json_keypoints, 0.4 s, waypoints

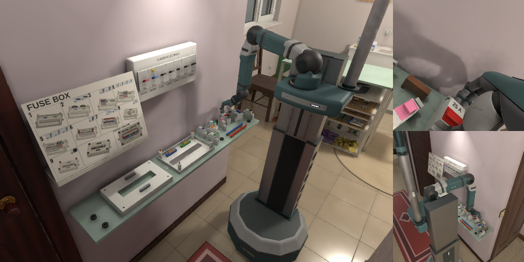R -33 -480 65, -1 -2 -100, -22 -98 2, 39, tips 15 19 124, 22 73 125, 4 74 125. Base. Camera 1247 352 936, -63 -54 -56, -66 75 3
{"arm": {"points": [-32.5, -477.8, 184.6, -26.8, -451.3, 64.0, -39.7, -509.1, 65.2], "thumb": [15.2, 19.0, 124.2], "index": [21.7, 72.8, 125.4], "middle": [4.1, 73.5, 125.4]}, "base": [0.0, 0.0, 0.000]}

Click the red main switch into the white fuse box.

{"arm": {"points": [14.7, -454.6, 288.1, 14.8, -435.3, 167.6, 9.6, -479.3, 168.7], "thumb": [16.8, 45.1, 117.2], "index": [20.9, 55.3, 121.2], "middle": [4.1, 63.9, 122.8]}, "base": [-0.2, 0.0, 0.000]}
